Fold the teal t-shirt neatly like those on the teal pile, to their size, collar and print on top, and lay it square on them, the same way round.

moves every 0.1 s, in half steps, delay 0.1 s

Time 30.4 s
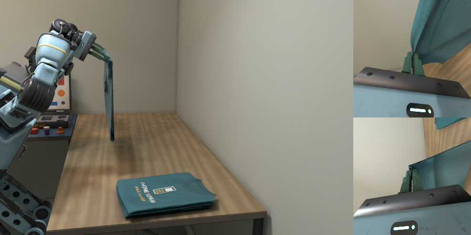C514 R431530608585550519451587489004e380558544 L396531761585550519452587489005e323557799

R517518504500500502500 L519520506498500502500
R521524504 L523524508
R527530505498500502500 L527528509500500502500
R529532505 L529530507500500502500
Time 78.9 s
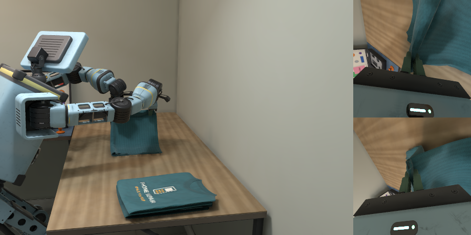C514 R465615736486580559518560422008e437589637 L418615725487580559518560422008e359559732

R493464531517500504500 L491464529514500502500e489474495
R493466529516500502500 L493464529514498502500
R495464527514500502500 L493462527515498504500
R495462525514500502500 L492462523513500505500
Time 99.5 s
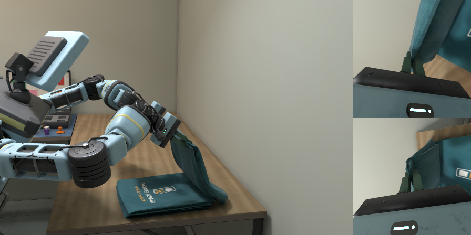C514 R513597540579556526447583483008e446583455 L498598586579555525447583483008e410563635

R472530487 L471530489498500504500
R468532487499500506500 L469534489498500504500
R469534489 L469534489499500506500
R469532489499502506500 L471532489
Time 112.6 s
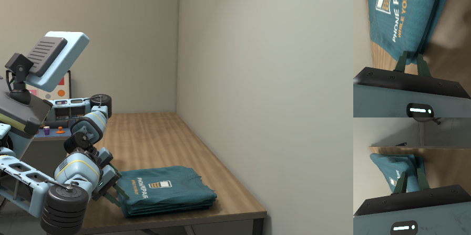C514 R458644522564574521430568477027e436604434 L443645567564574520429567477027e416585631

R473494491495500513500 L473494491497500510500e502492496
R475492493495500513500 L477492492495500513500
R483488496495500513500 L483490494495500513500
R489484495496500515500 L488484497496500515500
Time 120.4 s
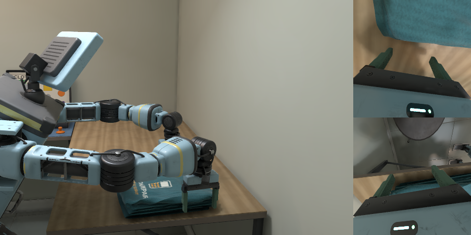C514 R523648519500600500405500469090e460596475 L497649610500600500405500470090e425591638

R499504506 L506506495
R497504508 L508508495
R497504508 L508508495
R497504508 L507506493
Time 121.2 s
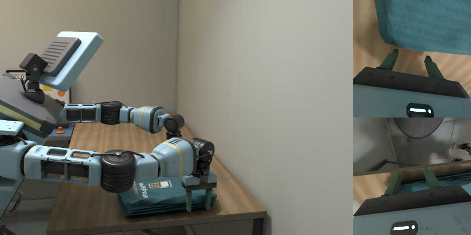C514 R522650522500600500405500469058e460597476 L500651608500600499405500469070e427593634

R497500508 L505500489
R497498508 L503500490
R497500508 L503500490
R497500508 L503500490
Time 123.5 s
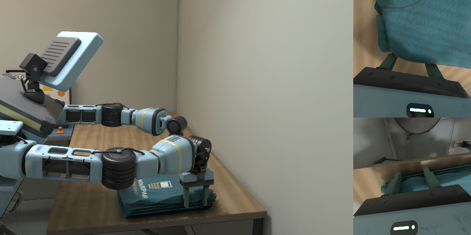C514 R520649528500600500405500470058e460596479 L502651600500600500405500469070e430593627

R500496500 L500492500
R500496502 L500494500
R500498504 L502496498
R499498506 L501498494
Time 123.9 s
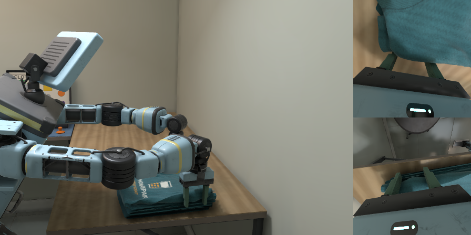C514 R520649528500600501405500470058e460596479 L502650600500600500405500469070e430592627

R497498508 L503500492
R497500510 L503500490
R497502508 L503500490
R498500504 L503500492
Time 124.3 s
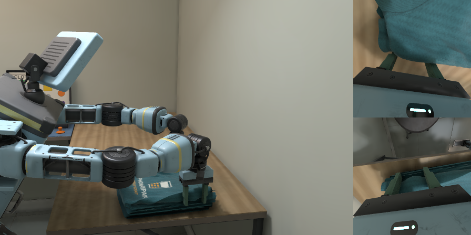C514 R519648530500600501405500470058e460595480 L503649599500600500405500469070e430592625

R498500502
hold
hold
hold
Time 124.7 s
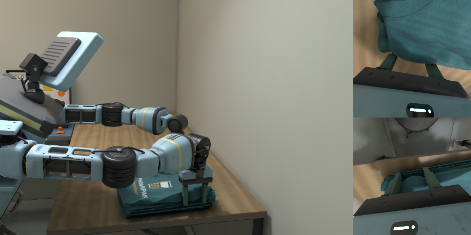C514 R519648530500600501405500470058e460596480 L503649598500600500405500469070e430592624

L500500502
R502500498 L499500506502500502500
R505500493 L499500510
R507500489 L499500512
R508500485 L496498519
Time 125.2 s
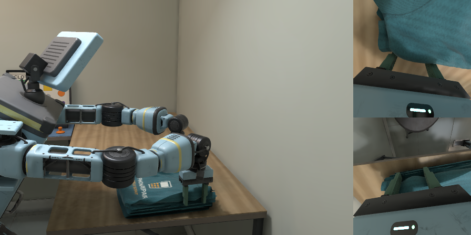C514 R519648530500600501405500469058e460596480 L503649599500600500405500469070e430592624

R508498481 L494498523
R506498479 L493498525
R506496479 L490496523
R504494479 L490494519
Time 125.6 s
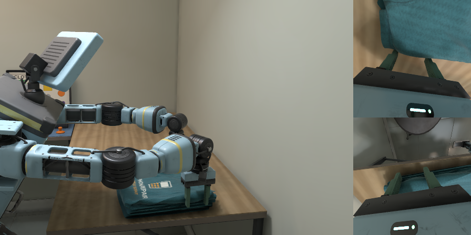C514 R521648526500600501405500470058e460595479 L502649603500600500405500469070e429592628

R502490480500498498500 L490490515
R498480478 L487478509502502498500
R492468481500500496500 L483466506502502496500
R488454481502500496500 L478454504502500496500e484472536
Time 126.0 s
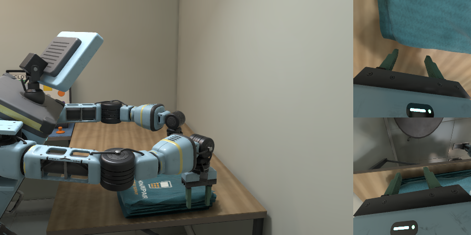C514 R521646521501600500405501469058e460595474 L499646607500600501405501470070e427591634

R484446484502500496500 L476448505500498496500
R480444486502500496500 L474444501500500496500
R477446488502500496500e496474466 L472444499502500496500
R473446491501500494500e492474461 L467446495503500494500
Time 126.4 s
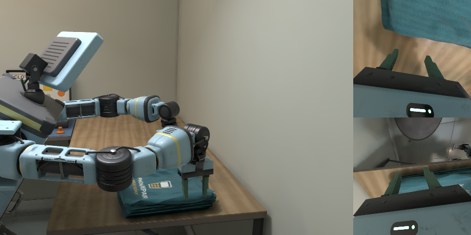C514 R518635518504600501405504469058e459591466 L494635608504600502405504470070e424585641

R469448493503500492500e492478461 L465448492503500492500
R463450496505500489500 L458450486503500490500
R457450495503500490500 L454448481503500490500
R449448493503500490500 L449448473503500492500
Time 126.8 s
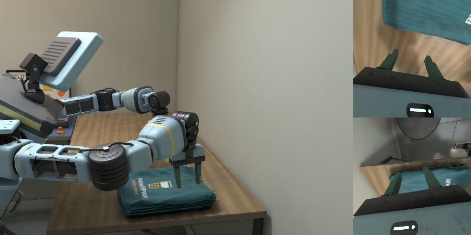C514 R511623516511599504406511469058e457586457 L487624606511599504405511470070e419580648

R443446494503500490500 L446446468503500490500
R437448493503500490500 L440448462503500490500e482468516
R433446493505500491500 L435446459503500490500e485460508
R431448493505500491500 L433448457503500492500
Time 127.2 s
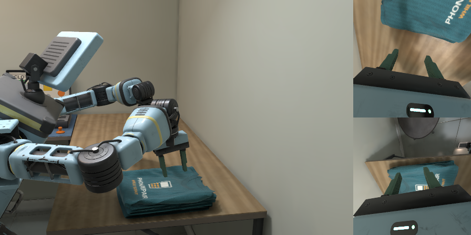C514 R499612515519598506407520469058e454582447 L475613599519598507407520470070e415574653

R431454493503500492500 L435454457503500492500
R437454495501500492500e485474475 L441456458501500492500
R445464498501500494500e484466480 L448464463501500494500e498480496
R456470499502500496500e484464480 L457470471502502496500e493464491
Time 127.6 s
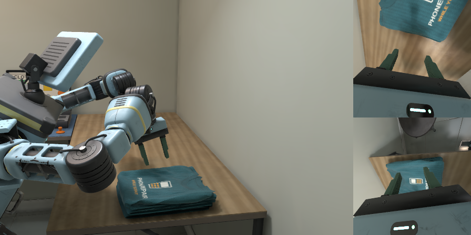C514 R484601513526596508409528470058e450579441 L461602590526596509408528471070e413566652

R464478498502500498500e486474485 L467478475e489454489
R475482497 L478482482500500498500e491464491
R486492500 L487492489
R494498501500500500500 L496496496500500500500
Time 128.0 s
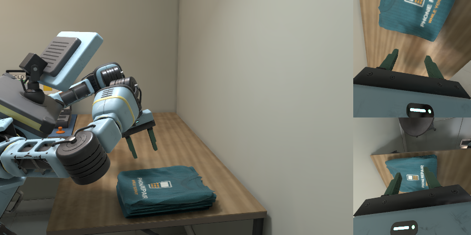C514 R476596513529595510409531471058e447573437 L453597585529595510409530471070e411559650

hold
R500500500
hold
R500500500500500500540 L498500500500500500540
R496500498500500500540 L494500501
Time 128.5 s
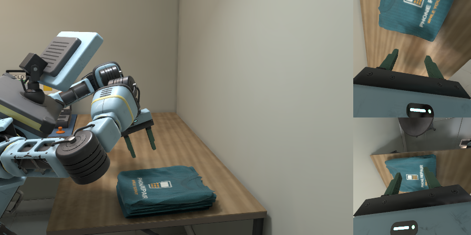C514 R476596513529595510409531471058e447572437 L453596584529595510409530471070e411558650

R491498495500500502540 L488498501
R485496488498500502537 L476496505498500502500
R478494482498500502500 L465496508498500504500
R474494483498500504500 L461496510
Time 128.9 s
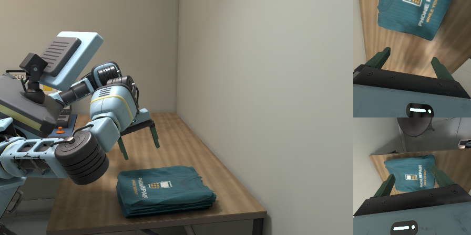C514 R474595511528595509409530470102e446572436 L450596585528595509409530471110e410558651

R474494483e484486482 L461496508498500504500
R476494480498500504500e479480476 L461496508
R474494481498500504500e482484480 L459496508498498504500
R474496483498500504500 L458496507498500504500
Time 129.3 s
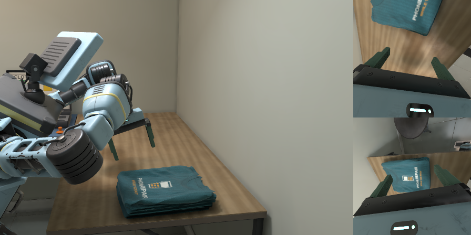C514 R468594507526596508409527470110e443570432 L441595587526596508408527471110e407558655

R476496482498500504500 L463496508498500504500
R482496486 L473496507
R489498491500500502500 L484498504
R494500497 L492500501500500502500
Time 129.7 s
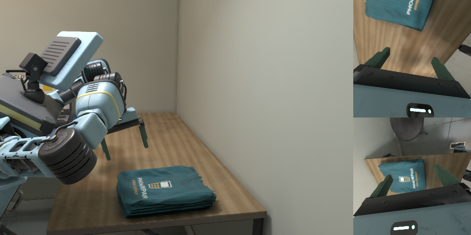C514 R463593504524597508408525470110e441569429 L433594588524597508408525470110e404557658

R498500500 L498500500
hold
hold
hold
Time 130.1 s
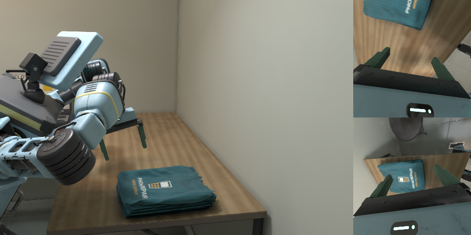C514 R462593504523597508408524470110e440569429 L432594588523597508408524470110e404557658

hold
hold
hold
hold
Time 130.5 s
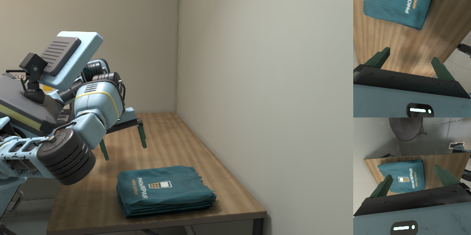C514 R462593504523597508408524470110e440569429 L433594588523597508408524470110e404557658

hold
hold
hold
hold
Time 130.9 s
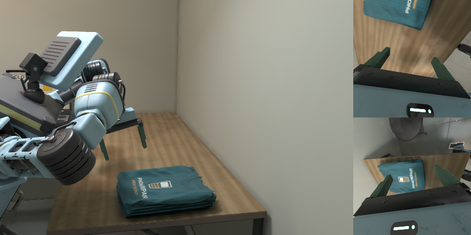C514 R462593504523597508408524470110e440569429 L433594588523597508408524470110e404557658

done
